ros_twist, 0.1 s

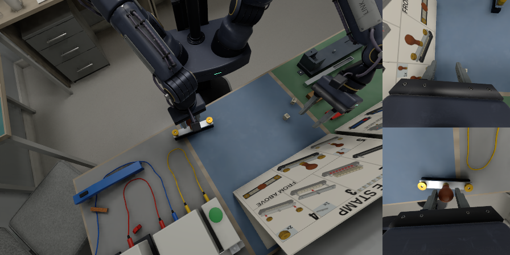R 444 -108 90, 0 0 -100, 28 -96 0, 43. L 541 266 133, 26 -46 -85, -95 -26 -15, 48. Camera 734 -87 705, -40 -3 -92, 18 98 -12

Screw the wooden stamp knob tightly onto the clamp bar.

right_twist: {linear: {x: -0.007, y: 0.000, z: 0.000}, angular: {x: 0.00, y: 0.00, z: 2.10}}
right_gripper: {position: 0.043}
left_twist: {linear: {x: 0.000, y: 0.000, z: 0.000}, angular: {x: 0.00, y: 0.00, z: 0.00}}
left_gripper: {position: 0.048}
